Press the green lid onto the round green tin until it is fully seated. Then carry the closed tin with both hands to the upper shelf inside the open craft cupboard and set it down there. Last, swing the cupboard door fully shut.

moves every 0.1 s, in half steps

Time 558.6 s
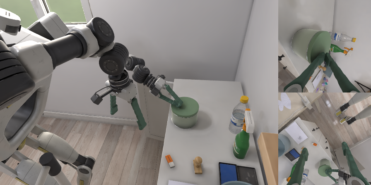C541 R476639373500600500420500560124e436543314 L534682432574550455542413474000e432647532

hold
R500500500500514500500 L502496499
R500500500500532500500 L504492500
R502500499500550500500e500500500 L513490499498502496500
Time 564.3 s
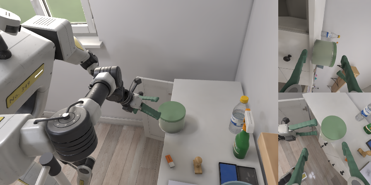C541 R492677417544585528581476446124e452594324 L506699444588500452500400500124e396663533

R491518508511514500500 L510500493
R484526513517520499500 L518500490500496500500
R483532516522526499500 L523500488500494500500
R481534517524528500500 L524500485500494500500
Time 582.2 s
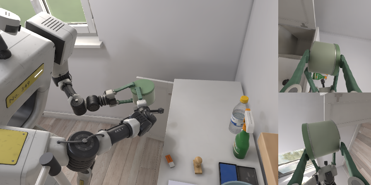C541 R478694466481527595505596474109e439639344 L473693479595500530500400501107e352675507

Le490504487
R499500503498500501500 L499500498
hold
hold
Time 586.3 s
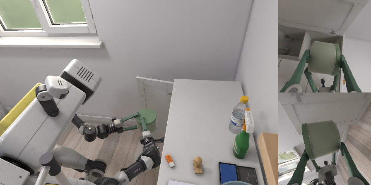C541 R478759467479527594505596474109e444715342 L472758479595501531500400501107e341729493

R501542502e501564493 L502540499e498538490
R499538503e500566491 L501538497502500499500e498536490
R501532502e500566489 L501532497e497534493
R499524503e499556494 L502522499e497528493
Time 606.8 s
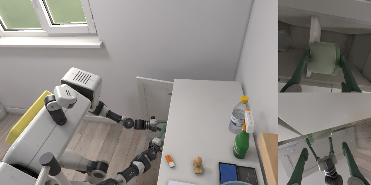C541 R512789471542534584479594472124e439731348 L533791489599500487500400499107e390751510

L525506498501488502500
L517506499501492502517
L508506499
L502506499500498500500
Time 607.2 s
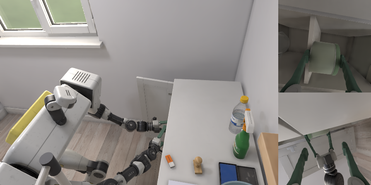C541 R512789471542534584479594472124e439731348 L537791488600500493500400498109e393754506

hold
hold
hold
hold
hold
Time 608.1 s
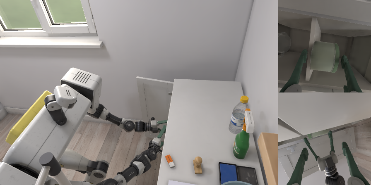C541 R512789471542534584479594472124e439731348 L533791489600500493500400499124e389753507

L467466499498510501500
L484450494498514501500
L505452491497512499500
L521466489499510498500
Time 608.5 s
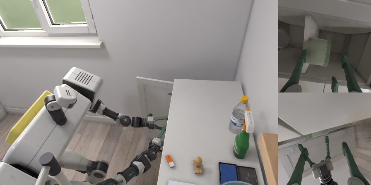C541 R512789471542534584479594472124e439731348 L528783488599501486501400500124e385747515

L535484489
R500500500 L544494490500502500500
L548500490
L546500491
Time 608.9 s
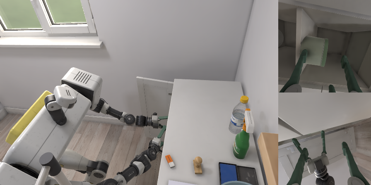C541 R512789471542534584479594472124e439731348 L537780486599500483500400500124e392748515

L535500491
L524500494
hold
hold
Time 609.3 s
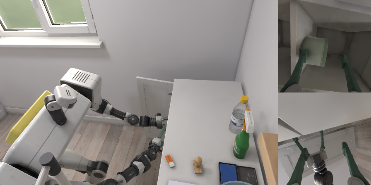C541 R512789471542534584479594472124e439731348 L542780484599500483500400500124e397750514

L500500500
hold
L498500501
R496504500499498503500 L486500504
R489508500497496503500 L473498507
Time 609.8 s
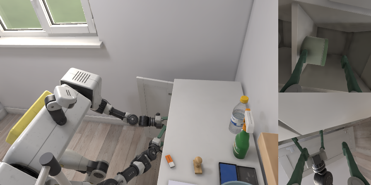C541 R512789471540535584479593472124e439731348 L540780485599500483501400500124e396749514

R480514500495492504500 L449494513
R470520500494490507500 L427492517
R465524500493488509500 L415490519
R463526501493488509500 L412490523500500500493
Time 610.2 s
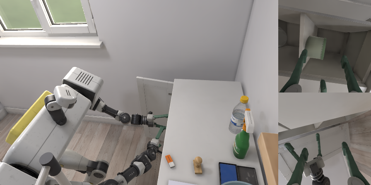C541 R505794471532541586476591466124e440731347 L525778489599501483501400500124e383744519

R467524499492488508500 L414492533
R466522497492488508500 L416494543499500498476
R469518494492488508500 L422498556500498500500
R471518493494490507500 L425502567501496502473
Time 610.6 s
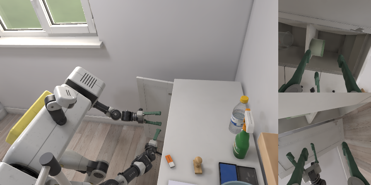C541 R499798470524546586475588460124e441730347 L509777497599502484502400500100e368734524

R473516492494490507500 L427502573
R471514493495490509500e510490493 L428502575498496501472
R473512492495490509500e510490493 L429502577499496503500
R472514490494492507500e506494498 L429504577501496502472
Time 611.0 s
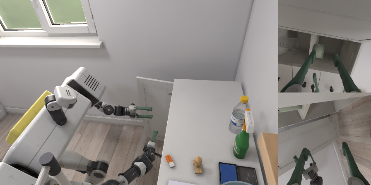C541 R493801468515550585473585455124e442729345 L492777514599504486504400500064e357723528

R473514492494492507500e504494498 L429504577501496502500
R471514493494490507500 L426502576499496503471
R471514493494490507500 L426502576499496503500
R473514492494490507500 L429502577501496502472
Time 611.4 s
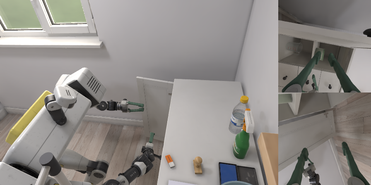C541 R486805467506555584472581449124e443728345 L474778532599506489506400500025e349714528

R472514490494490507500 L430504576501496502500
R470514491495492509500 L435504576501496502481
R470514491495492509500 L451502578501496502500
R472512490494490507500 L475500578
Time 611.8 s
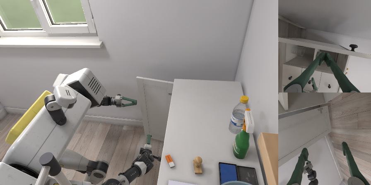C541 R480808464497558581471577444124e443728345 L462778549599508491508400500000e345709528

R473510488492490508500e499498507 L507502576499498503500
R469512485493490509500 L531502572
R469512483495490509500 L546500552501496502500
R471510482494490507500 L554502529
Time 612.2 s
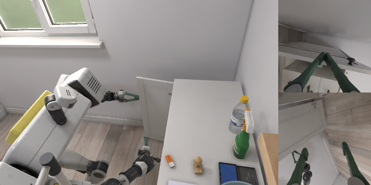C541 R473810461488561578470573439124e443727346 L469779562599509492509400500000e351711531

R471508482492492508500e498500501 L556500500
R469508483493492509500 L553500473
R471506482495492509500 L533502451
R476504484494492507500 L511502434500500500500
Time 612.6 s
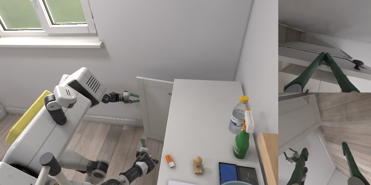C541 R467812457480564574470568434124e443728345 L478779556599509493509400500000e355713533

R478504485494492507500 L491504423500502500500
R479504487496494506500 L482506414499502498500
R479504483496494506500 L480512408501502497500
R475504482495492509500 L484516402501504497500
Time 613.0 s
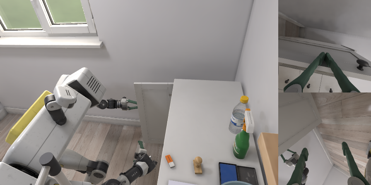C541 R462812454474565571470565430124e444727345 L475781536599508492508400500000e350714529

R475502482495492509500 L492520401
R474502481494492507500 L499518398501504497500
R475502478494492507500e498502501 L509512396
R476502480494492507500 L517508399
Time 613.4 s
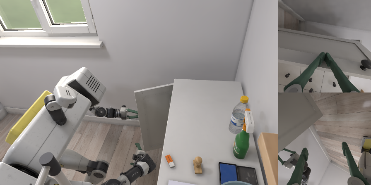C541 R457813450466566567471560426124e444727345 L476784514599507490507400499000e347719523

R478502484494494507500 L527506401501502497500
R481500486496494506500 L534506402
R487500490498496505500 L541504408499504498500
R493500494 L547504417
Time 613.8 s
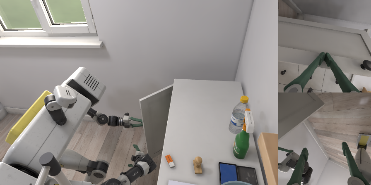C541 R453813447461566564471557423124e444726346 L483785494599505489505400499000e350728517

L550504424502502499500
R499500498 L551504432502502499500
L553504440
L553504447500502500500
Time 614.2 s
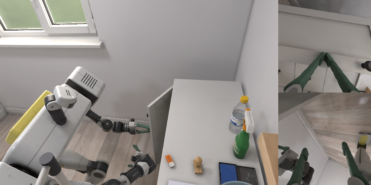C541 R453813447461566564471557423124e444727345 L495786479599504488504400498000e357738511

L552502454
L551502461502500499500
L548504466502500499500
L546504469
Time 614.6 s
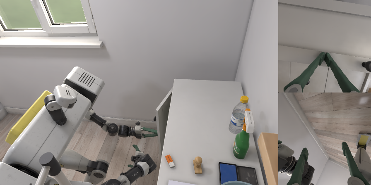C541 R453813447461566564471557423124e444727345 L506786471599503488503400497000e365746506

L544502476
L543502479500502500500
L538502481
L534502488500500500500
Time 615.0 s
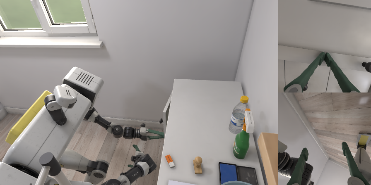C541 R453813447461566564471557423124e444727345 L515787466599503487503400497000e373751503

L531500491
L530500494
L528502494500500500500
L528502494
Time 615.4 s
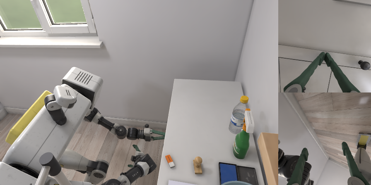C541 R453813447461566564471557423124e444727345 L521787465599503488502400497000e379754500

L526502495502500499500
L524500496
L518500497500500500500
L512500497
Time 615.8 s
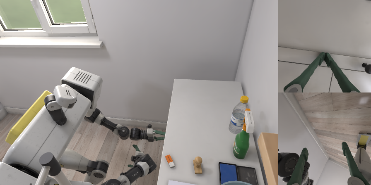C541 R453813447461566564471557423124e444727345 L526787464599502488502400497000e383755499

L506502499
hold
hold
L496502502500500500507
L484502503500500500539
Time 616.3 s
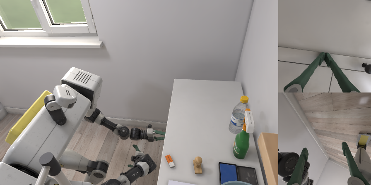C541 R453813447461566564471557423124e444727345 L525787464599502487501400497000e383755499

L464500507
L448498510500500500540
L439498511500500500540
L439498509500500500540
